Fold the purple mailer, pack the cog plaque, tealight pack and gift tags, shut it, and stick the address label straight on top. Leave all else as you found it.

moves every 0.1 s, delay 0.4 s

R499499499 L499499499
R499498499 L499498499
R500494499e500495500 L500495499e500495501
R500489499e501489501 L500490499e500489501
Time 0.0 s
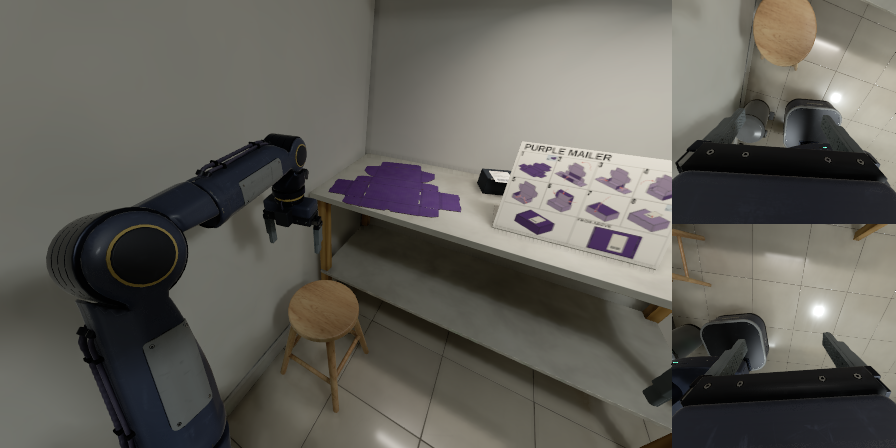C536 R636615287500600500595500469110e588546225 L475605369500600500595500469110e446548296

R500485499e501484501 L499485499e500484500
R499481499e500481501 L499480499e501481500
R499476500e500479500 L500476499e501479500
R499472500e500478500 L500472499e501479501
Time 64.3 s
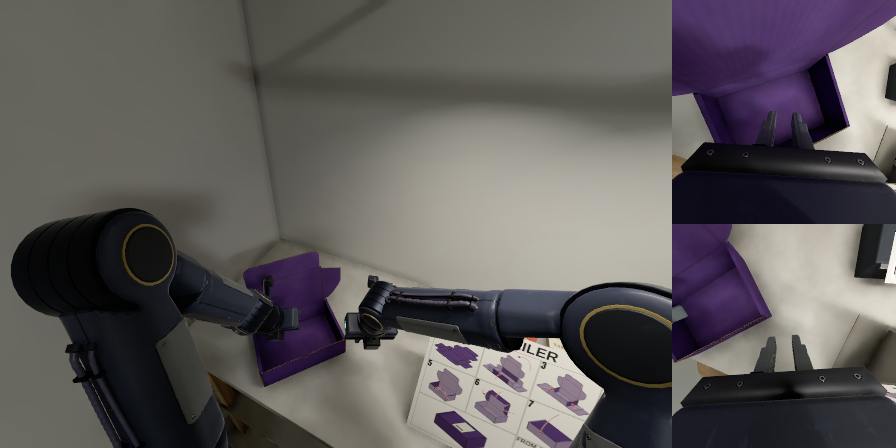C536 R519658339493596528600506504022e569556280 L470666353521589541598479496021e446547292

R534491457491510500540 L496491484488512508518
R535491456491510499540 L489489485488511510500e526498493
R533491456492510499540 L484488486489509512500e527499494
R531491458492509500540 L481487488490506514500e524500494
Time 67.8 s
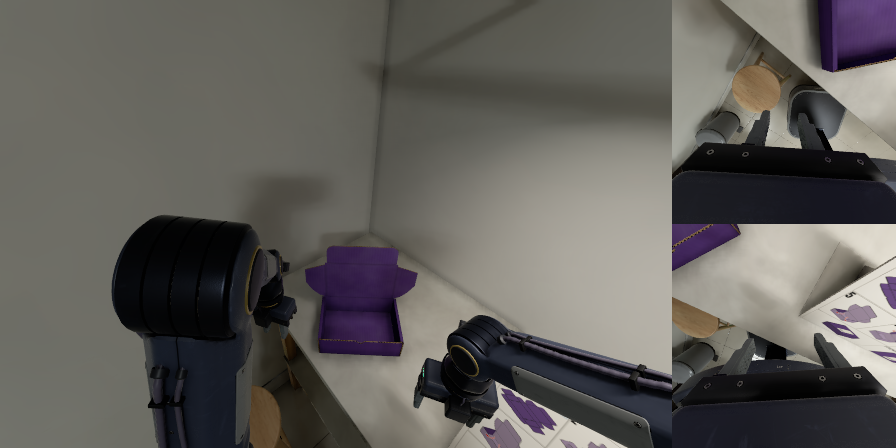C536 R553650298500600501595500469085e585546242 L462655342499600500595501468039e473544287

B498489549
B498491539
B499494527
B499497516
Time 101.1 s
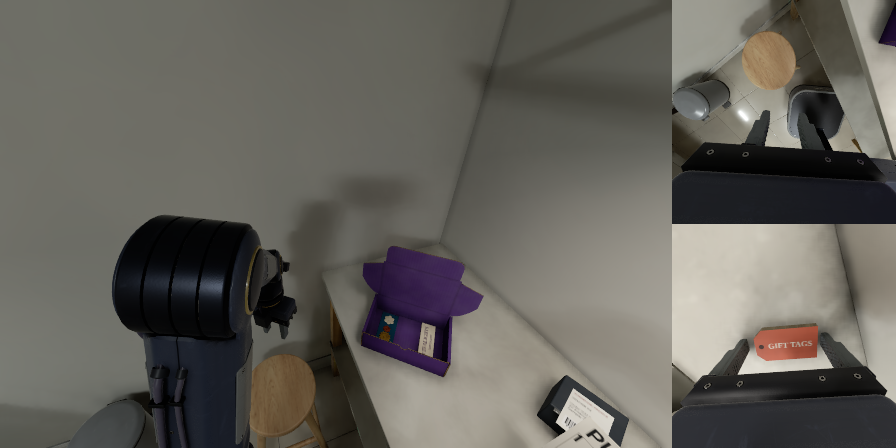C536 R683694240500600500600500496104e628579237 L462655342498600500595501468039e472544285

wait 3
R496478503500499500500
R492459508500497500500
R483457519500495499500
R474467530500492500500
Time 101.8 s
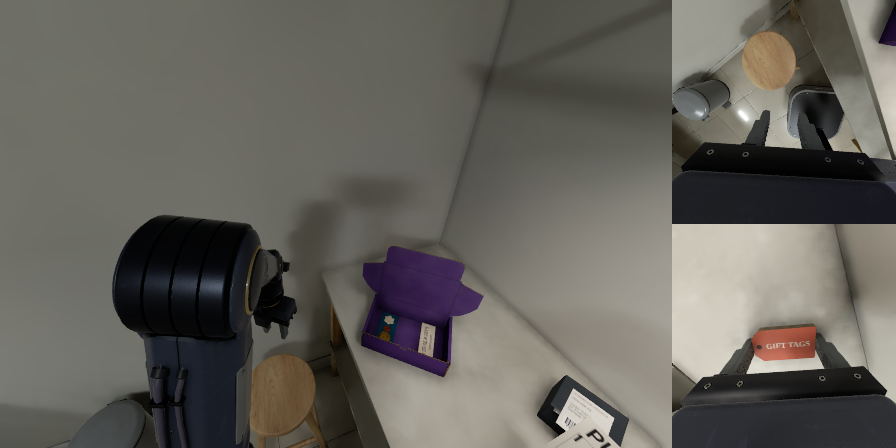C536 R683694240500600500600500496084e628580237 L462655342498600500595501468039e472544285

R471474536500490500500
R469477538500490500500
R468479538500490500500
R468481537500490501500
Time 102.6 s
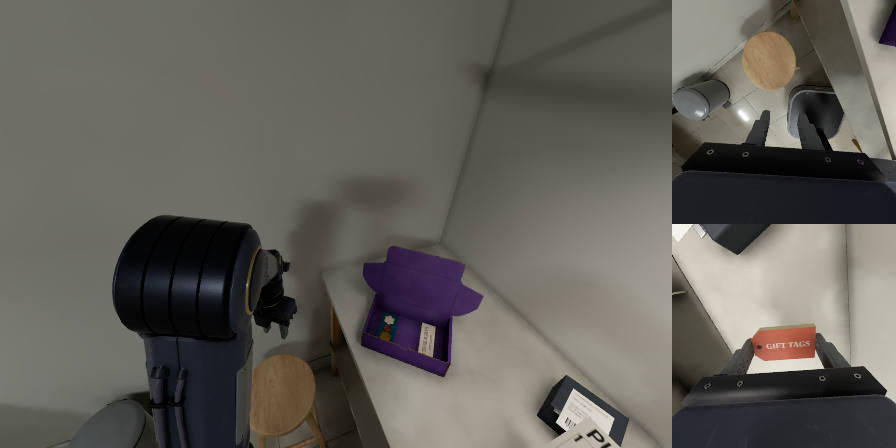C536 R665671261501600500599499516084e612561240 L462655342498600500595501468039e472544285

R464490539500486501500
R464491539501485500500
R464494538501484500500
R463495537500483500500
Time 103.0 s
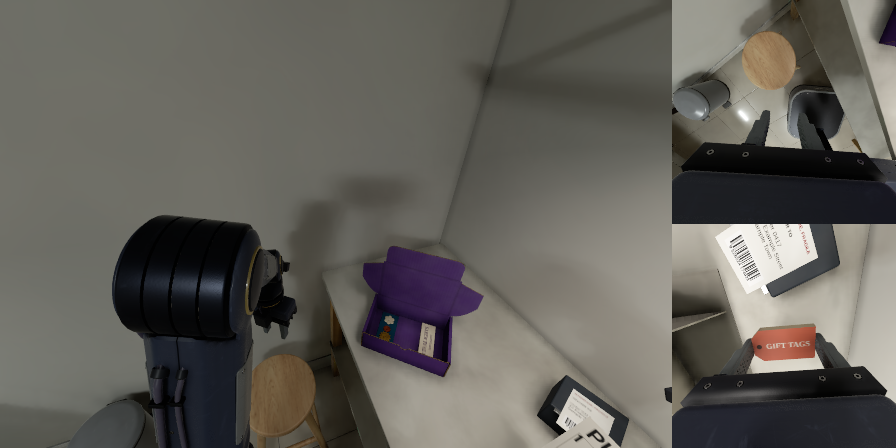C536 R651665278500600500594500534084e604555241 L462655342498600500595501468039e472544285

R462497537500484501500
R462498537500485500500
R462499536500486500500
R461500536501487500500
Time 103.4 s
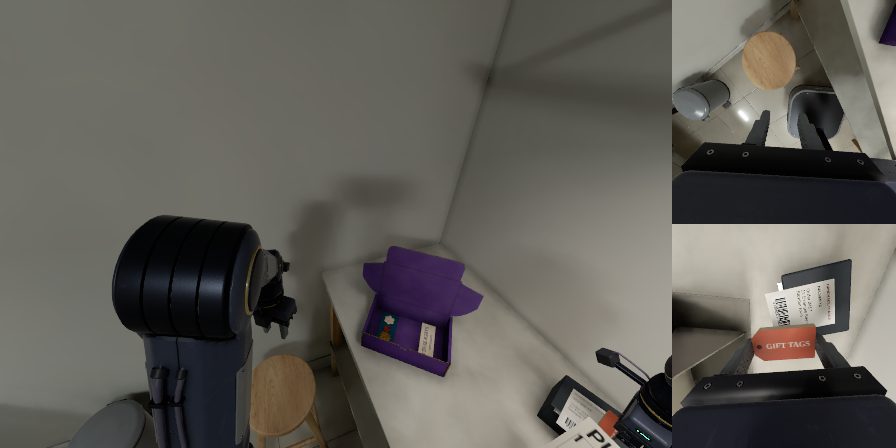C536 R636662294500600500584500554084e601553244 L462655342498600500595501468039e472544285

R460500535501489500500
R460501534500490500500
R459501534500491500500
R459502533500492501500
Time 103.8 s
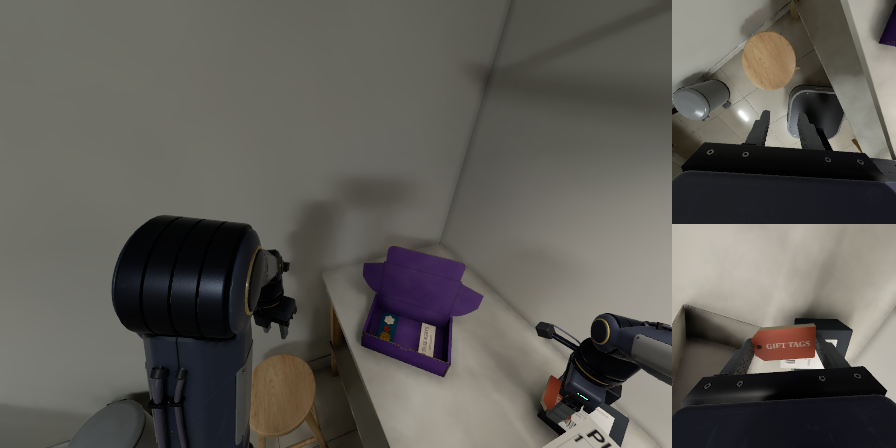C536 R619661310500600500570500571084e599554251 L462655342498600500595501468039e472544285

R459502533501493501500
R459502533501493500500
R458502533500493500500
R459502532500494500500
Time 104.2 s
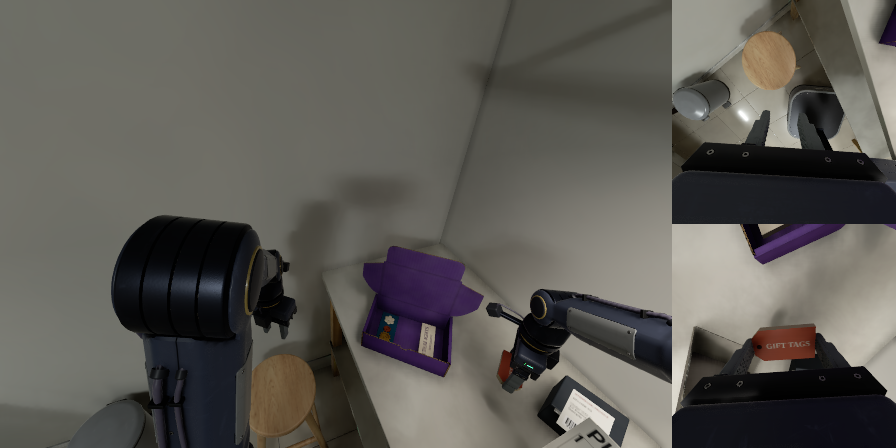C536 R602662325500600500559500580084e596556261 L462655342499600500595501468039e472544285

R459503532501494500500
R459503532501493500500
R459503533501493500500
R459503533500493500500
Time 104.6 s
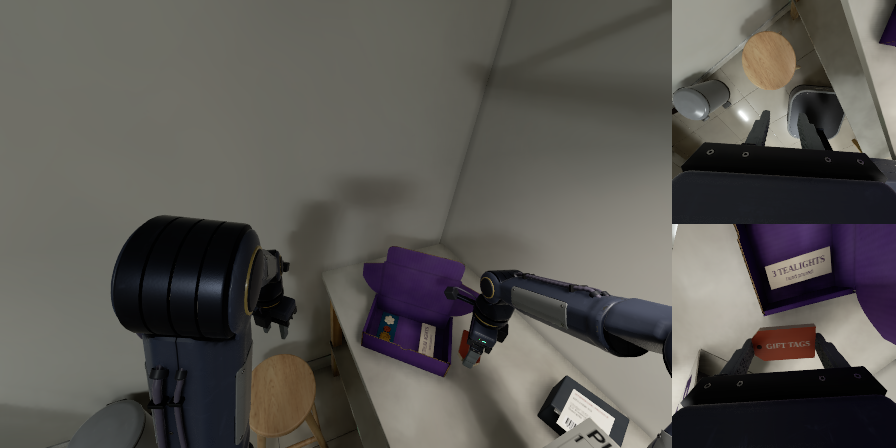C536 R584663339500600499551501586084e592560273 L462655342499600500595501468039e472543285

R465508527500495500500
R472511522501496500500
R482510514501497500500
R490505507
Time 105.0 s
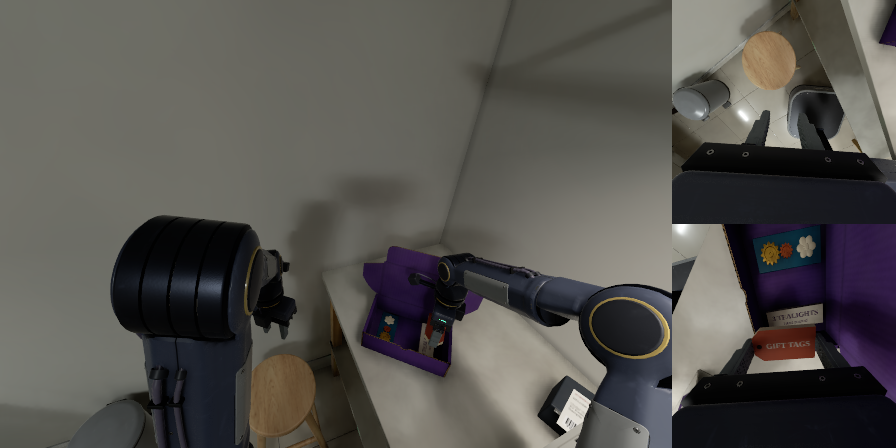C536 R567665353500600500542500591084e584565285 L462655342499600500595501468039e472543285

R496502502
R499499500
hold
hold
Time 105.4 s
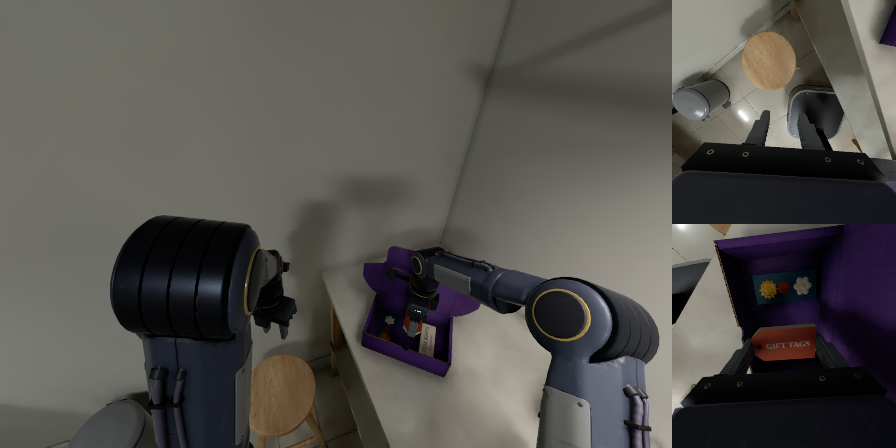C536 R556669361500600500537500593084e577572294 L462655341499600500595501468039e472543284

R500499499500499500500
hold
R500507499500500500500
R500520499
R500531498
R500534498
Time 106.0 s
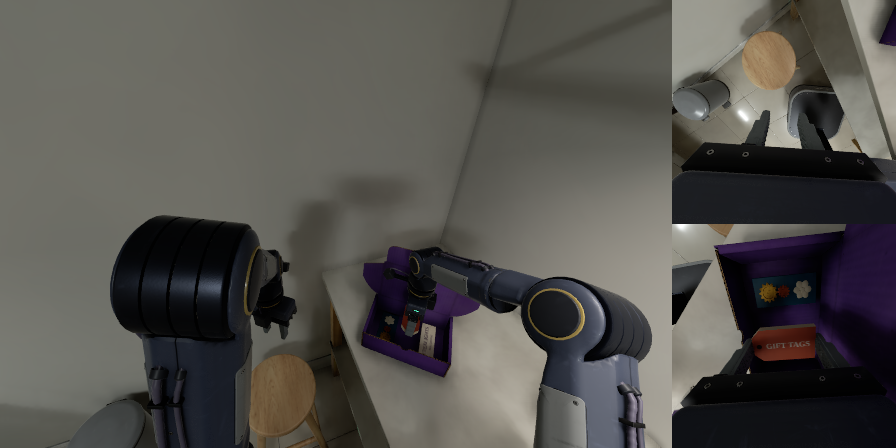C536 R556669361500600500537500593084e576573295 L462655342499600500595501468039e472543285

R501533499
R501533499
R500527499
R500517499
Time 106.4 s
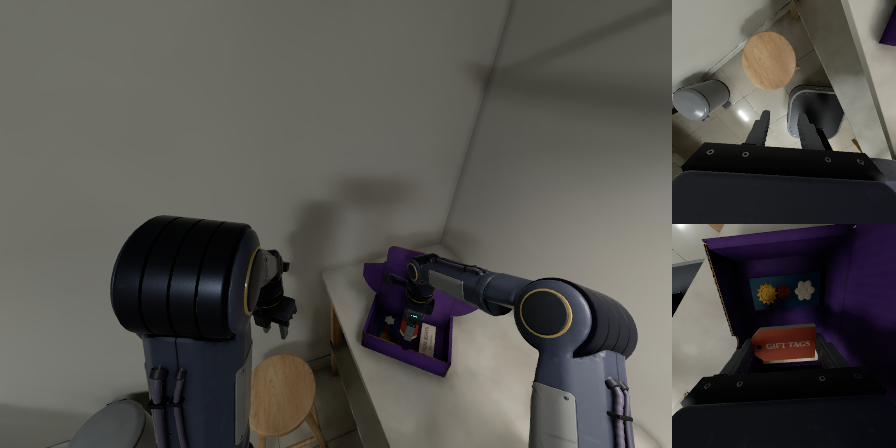C536 R556677361500600500536500593084e576576298 L462655342499600500595501468039e472543285

R500509499
hold
hold
hold
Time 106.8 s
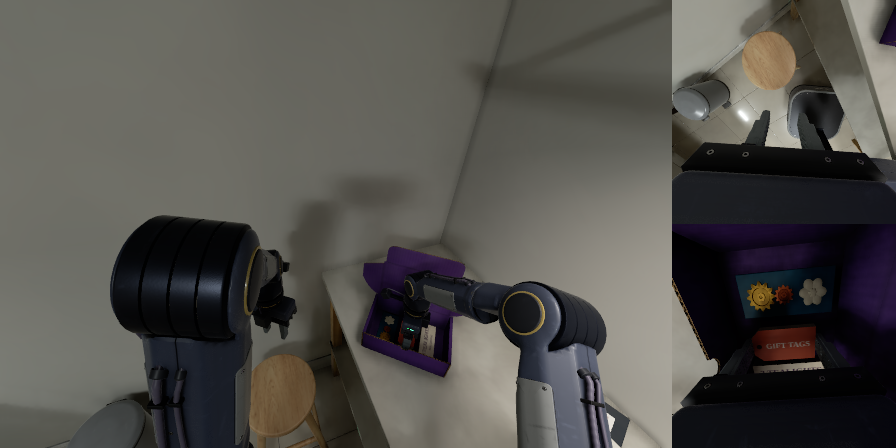C536 R556691361500600500537500593084e575583302 L462655341499600500595501468039e472543284

hold
hold
R500499498
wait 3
R500499499500500500512 L509496509501507497500
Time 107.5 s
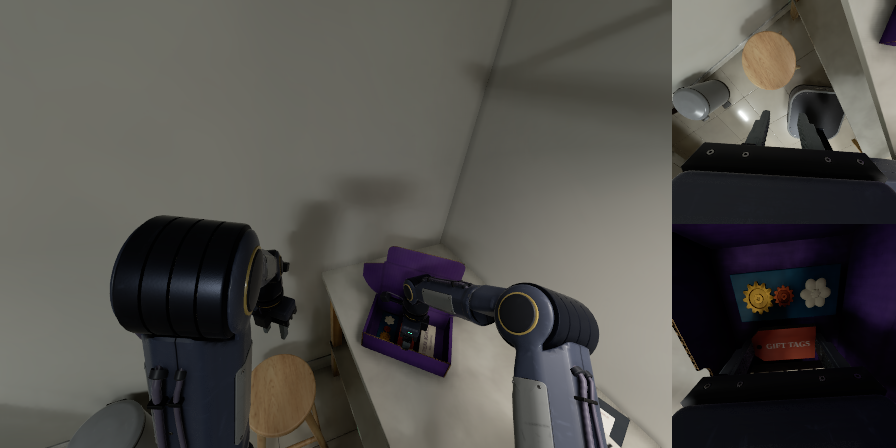C536 R556693361500600500537500593084e575585303 L462655342499600500595501468039e472543285

R500496499 L518492518502515495500
R500478499 L521490522503518494500
R501458499 L522490522503518494500
R502446497 L522490522503518493500
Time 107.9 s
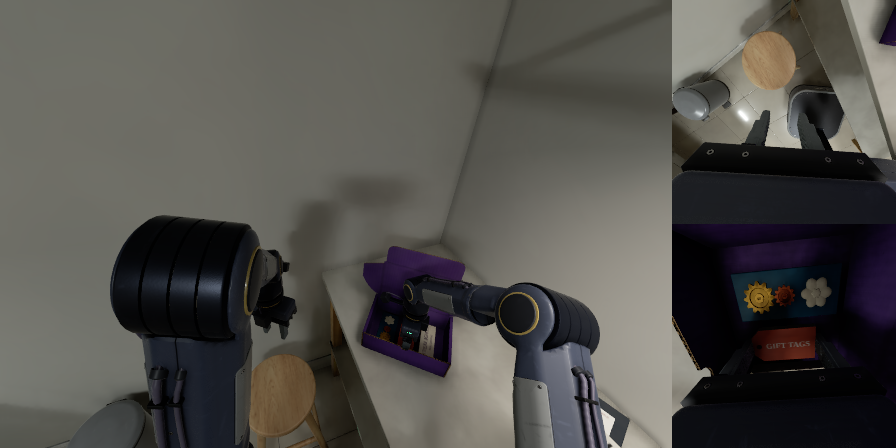C536 R556693361500600500537500593084e575585303 L462655342499600500594501467039e472543285

R504447495500500501500 L522491522503518493500
R508447491 L522491522503519493500
R513450487500500502460 L522490522503518494500
R517453483500500502460 L521490521503518494500e503507516
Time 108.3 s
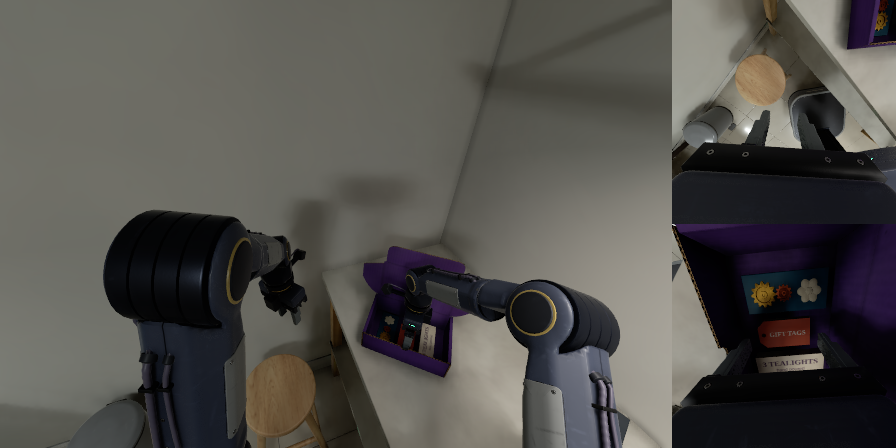C536 R556681361500600500536500593096e576580300 L471652352508600503583495444039e469544288

R520455481501500502460 L522490521503518493500e504508517
R521455480501500502500 L522491522503518493500
R522456479501500503460 L521490522503518493500
R525459482501500503466 L521490521503517494500
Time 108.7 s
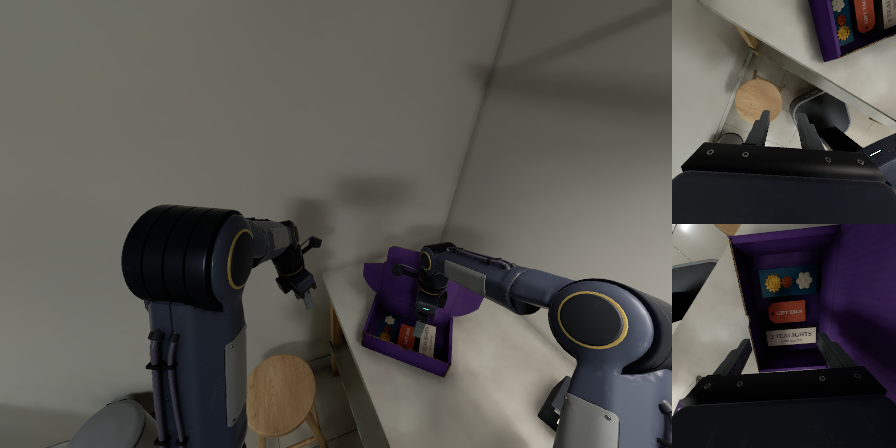C536 R560660357498600501536500593096e579568290 L480648362518598503564491424039e467546294

R531462487501500503500 L521490521503518494500
R537471499500500503500 L521491521503518494500
R542482511500500503500 L521491521503517493500
R544494522501500503500 L521490522503518493500
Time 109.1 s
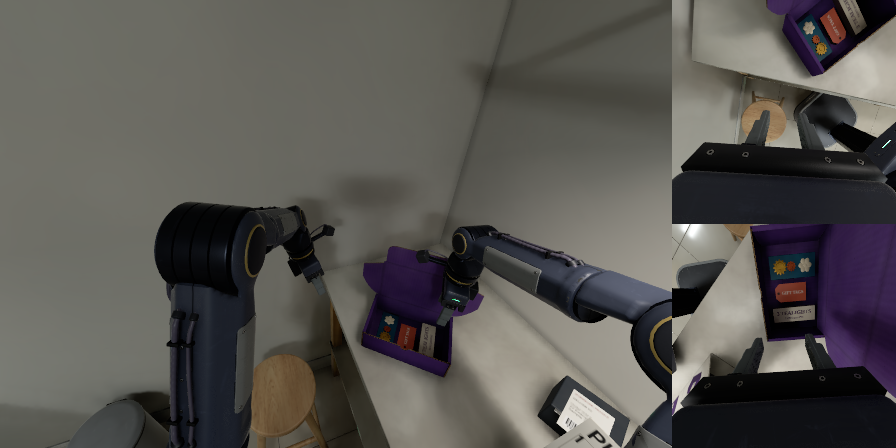C536 R569641349494600503536500593056e585559276 L489644372528596501540489409039e468550301

R542502527 L521490521503518493500
R539507527501500502500 L521490520503518493500
R534507525 L521490521503518493500
R523504517 L520491520503518494500
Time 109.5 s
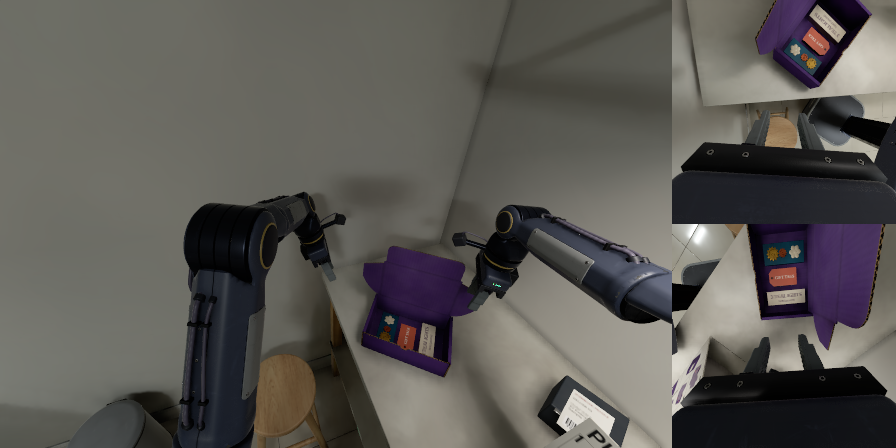C536 R586630351490599504536500593041e591558270 L498640381536593496514490401039e469555310

R512502509501501500500 L520492520503517494500
L518497517503516494500
L514503514502513495500
R499499499 L509504509501508496500
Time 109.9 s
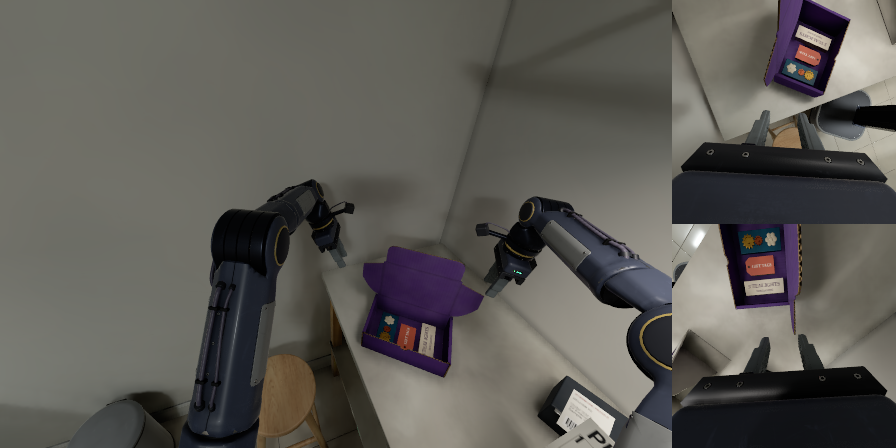C536 R601633362487599505536501593041e595568280 L507636390543590489487494401039e470563320

L505502504501504498500
R500499499 L502500501
hold
hold
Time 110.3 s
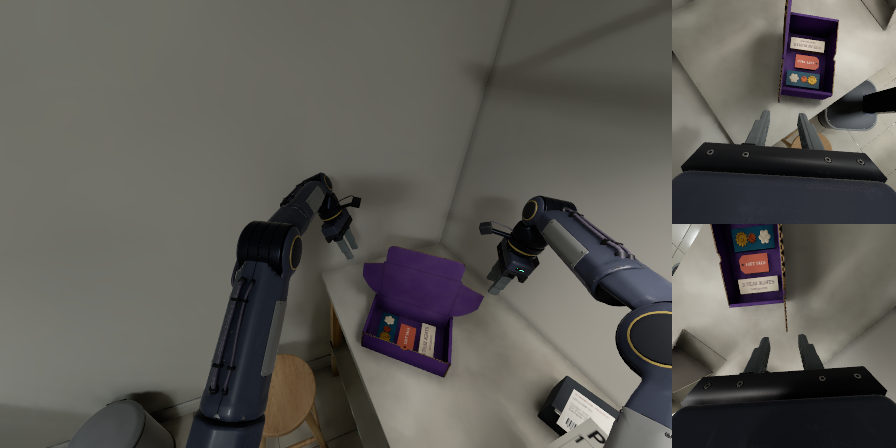C536 R603633363487599505537500593041e596571283 L514636398546587482465499406039e472575330

hold
hold
hold
L499499498
L498499498
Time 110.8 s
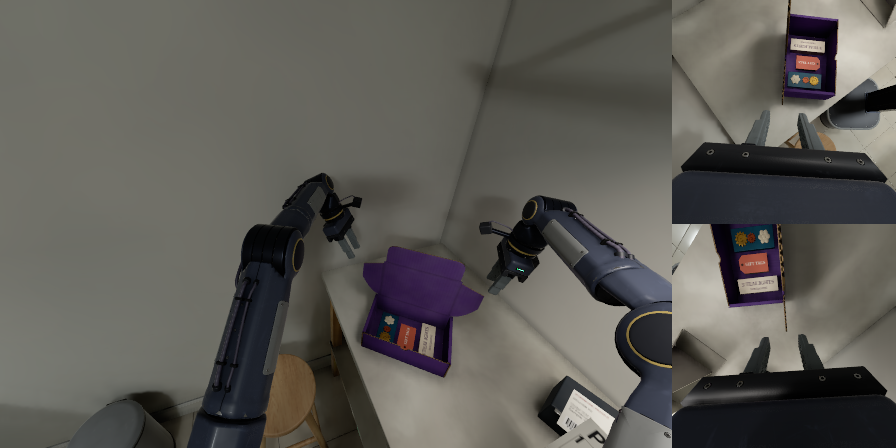C536 R603633364487599505537500593041e596571283 L514636399546587482464500407039e473578332

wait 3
R497518500499500500490 L506510496500500500490
R495538501 L512522494e511505503
R494548502499500501500 L515528494499501500500
R494543502 L515527494
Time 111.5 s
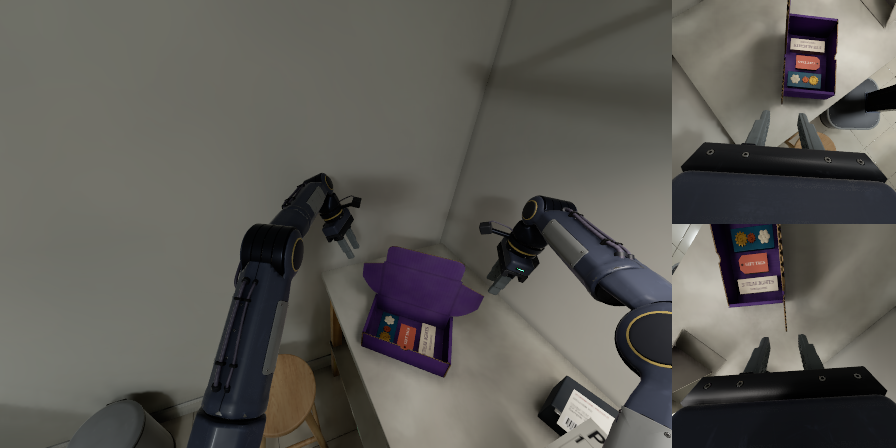C536 R603633364487599505537500593041e596571283 L514636398546587482464500407039e473578332

R495527500500500500462 L514526493499500500500
L513524493
R500499499500500500500 L508515495
hold
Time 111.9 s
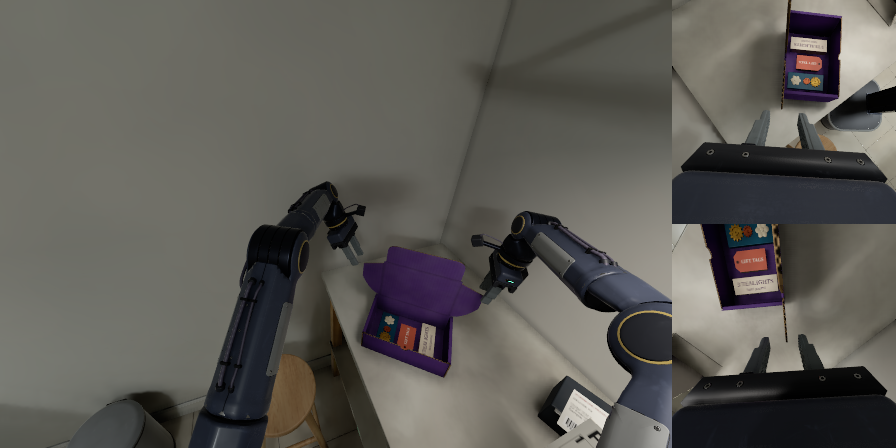C536 R601646364486599504537501593038e597574285 L518644397546587481463499407034e476579332

hold
L499499499500500500470
hold
hold
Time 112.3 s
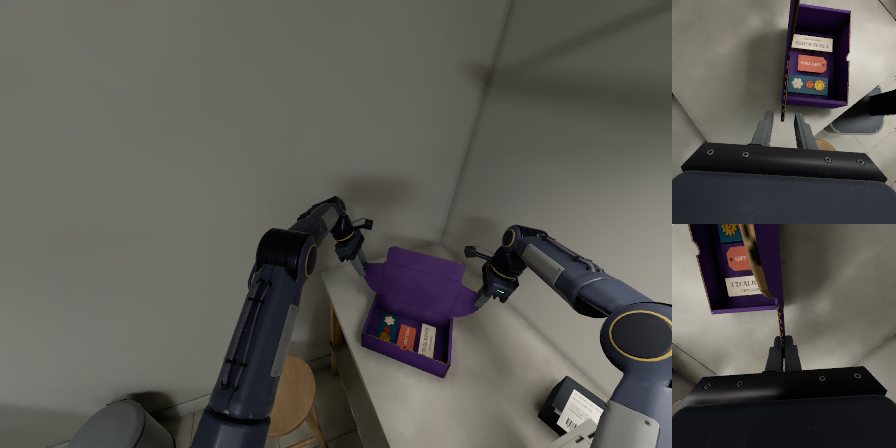C536 R600653365486599504537502593003e597576287 L523654395546586480463498407029e478582333

hold
hold
hold
R499498498500501500500
R498498495500508500500
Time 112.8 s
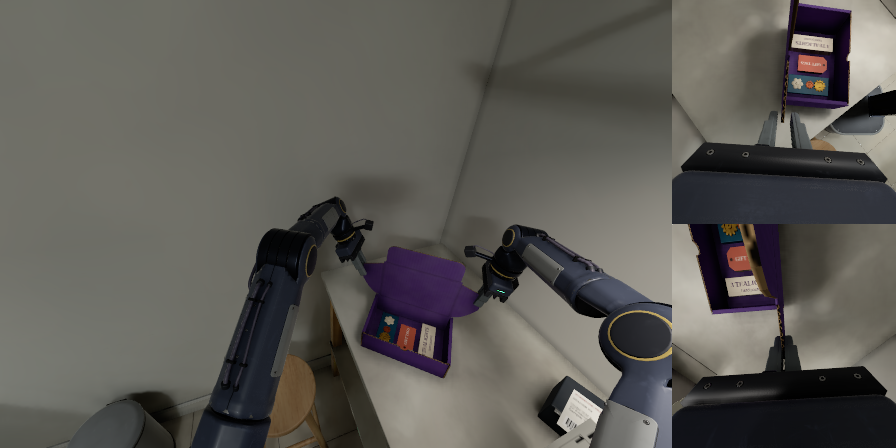C536 R600653365486599504537502593002e597576287 L523654395546586480463498407011e478582333

R496499492500515500500 L500499498500499500500
R495499491501518500500 L499499495501492501500
R494499492500519500500 L497499492501485501500
R493498492500519500500 L497499490500482500500
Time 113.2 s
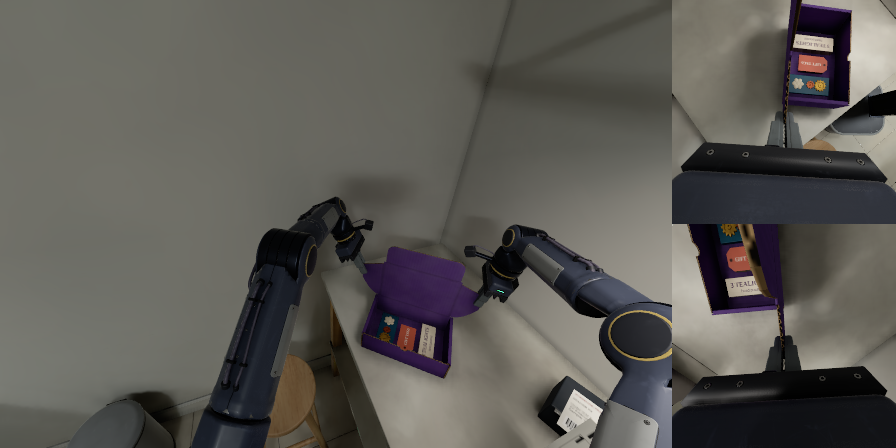C536 R600653364487599504539502592002e597576287 L523654395546586480463498407002e478582333

R493498492500519500500 L498499489500481501500
R493498493500519500500 L499499489500481501500
R492499494500519500500 L499499489500481501500e503480482
R491499494500519500500 L500499490501482500500e505482482
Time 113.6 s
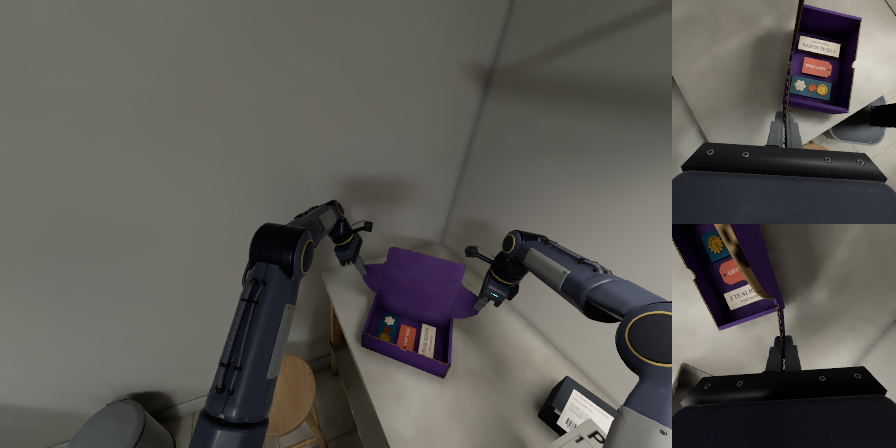C536 R598653362488599507561501579002e596571283 L523654393548587487477499403002e477577330

R491499494500519500500 L501499489501482500500e505484482
R491499494500518500500 L501499489500481500500e504486482
R491498495500518500500 L501499490500481500500
R491499496500518500500 L502499490500482500500
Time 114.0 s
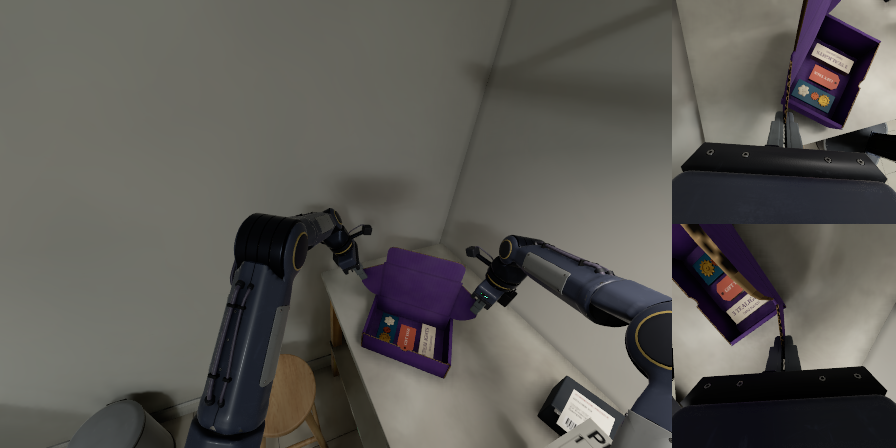C536 R596653359491599511581501559002e594567280 L523654389550587501504499400002e476567322

R491499496500519500500 L503499490500482501500
R490500496501518500500 L504499491501482500500
R490500496503518499500 L504500491501481500500
R489500496503518499500 L504500490501482500500
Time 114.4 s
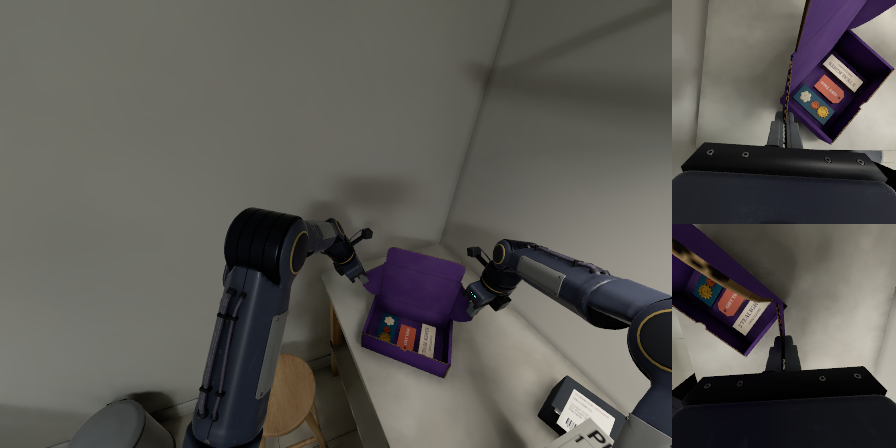C536 R592653357495599513594500535002e590563278 L523653385548586516532500405002e478560314

R490500497503518499500 L504500489501482500500
R490501498504518499500 L505501490502482499500
R490501498504518499500 L506502490502482499500
R490501499504518500500 L506501491502482499500
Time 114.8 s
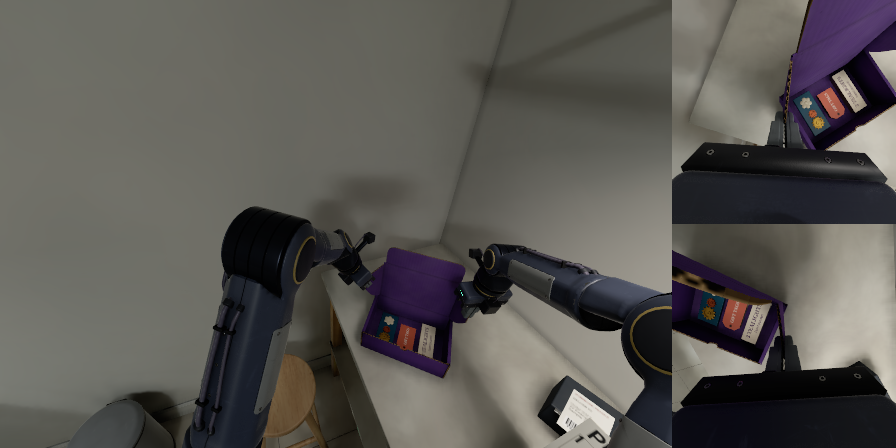C536 R588653356499599516600499509002e585559277 L525654382542586529556501417002e481555306

R490502499505518500500 L506501491501482498500
R490504496509516498500 L506502492502482498500
R491507494513513496500 L506502492502483497500
R492510492516509495500 L504504490505485496500
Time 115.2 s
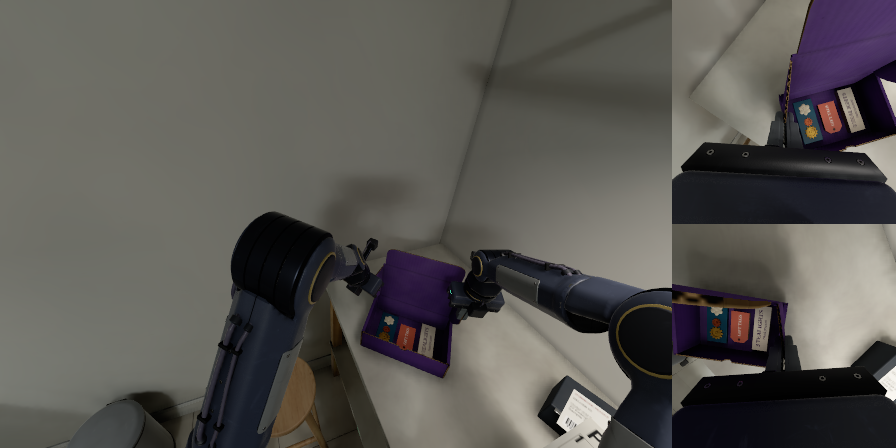C536 R584654355505598519598499482002e579556276 L527654378534584543576502435002e487553299

R493512491516505494500 L502507488508487494500
R494514490516502493500 L498511488510491493500
R495516490516500492500 L496512489511494494500
R496518489515498492500 L494511491513498494500
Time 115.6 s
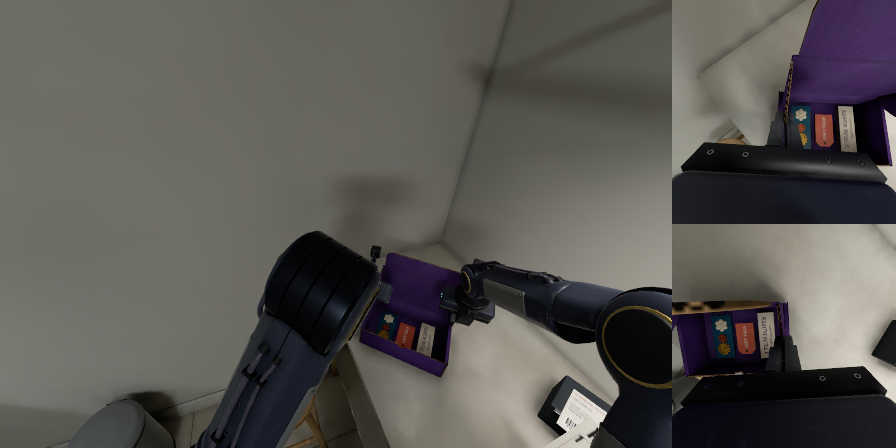C536 R581656353512595530592501460002e572553274 L530655375525579555590501457002e498553290

R497518489514498492500 L494512491515501494500
R499513492508499495500 L495514491516502494500
R500507496501500498518 L497513492515501495500
L500507495511501496500
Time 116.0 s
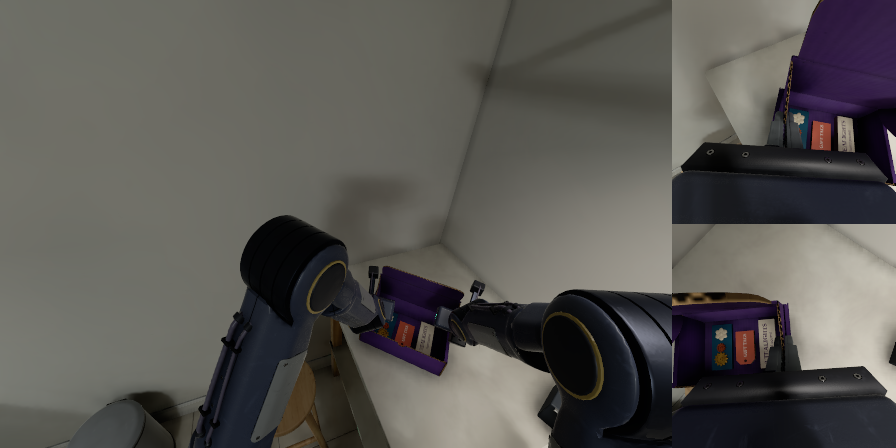C536 R579661350521582553591504459002e557550272 L530659371524565572595499469002e490553297

hold
hold
hold
R500499499
